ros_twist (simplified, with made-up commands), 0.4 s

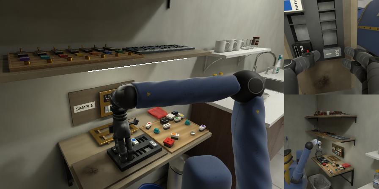R 395 207 70, -7 -1 -100, -95 -30 7, 53, tips 0 -39 176, 15 39 179, -15 35 177. Base. Camera -209 233 602, 91 -17 -38, -17 -98 2

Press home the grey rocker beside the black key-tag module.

twist: {linear: {x: -0.058, y: -0.027, z: 0.038}, angular: {x: -0.01, y: 0.00, z: 0.11}}
gripper: {position: 0.052}
thumb: {thumb_x: 0.000, thumb_y: 0.011, thumb_z: -0.001}
index: {index_x: 0.000, index_y: -0.003, index_z: 0.001}
middle: {middle_x: 0.000, middle_y: -0.008, middle_z: 0.001}
cmd_vel: {linear: {x: 0.000, y: 0.000}, angular: {z: 0.000}}
